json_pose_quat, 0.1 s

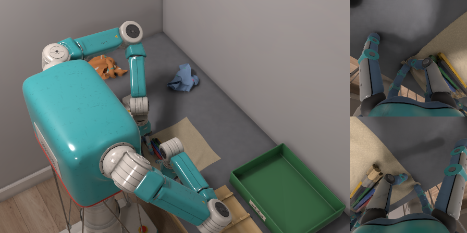R 252 -165 13, 0 3 -100, -100 1 0, 24, tips 0 -12 123, 96 0 109, 0 26 123, -96 0 108. L 263 67 10, 1 -1 -100, 100 0 1, 0, tips 0 7 120, 76 0 122, 0 -4 119, -80 0 120. Base. Camera -270 -937 1484, 37 53 -76, 83 -55 2
{"right": {"position": [0.252, -0.165, 0.013], "rotation": [0.010, -0.705, 0.709, 0.010], "gripper": 0.024, "thumb": [0.000, -0.012, 0.123], "index": [0.096, 0.000, 0.109], "middle": [0.000, 0.026, 0.123], "ring": [-0.096, 0.000, 0.108]}, "left": {"position": [0.263, 0.067, 0.010], "rotation": [0.005, 0.706, 0.708, -0.001], "gripper": 0.000, "thumb": [0.000, 0.007, 0.120], "index": [0.076, 0.000, 0.122], "middle": [0.000, -0.004, 0.119], "ring": [-0.080, 0.000, 0.120]}, "base": [0.000, 0.000, 0.000]}

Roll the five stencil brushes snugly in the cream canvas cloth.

{"right": {"position": [0.254, -0.166, 0.008], "rotation": [0.010, -0.704, 0.710, 0.010], "gripper": 0.001, "thumb": [0.000, -0.001, 0.117], "index": [0.094, 0.000, 0.111], "middle": [0.000, 0.007, 0.116], "ring": [-0.093, 0.000, 0.111]}, "left": {"position": [0.263, 0.067, 0.009], "rotation": [0.005, 0.706, 0.708, -0.002], "thumb": [0.000, -0.009, 0.109], "index": [0.075, 0.000, 0.122], "middle": [0.000, 0.016, 0.103], "ring": [-0.084, 0.000, 0.117]}}
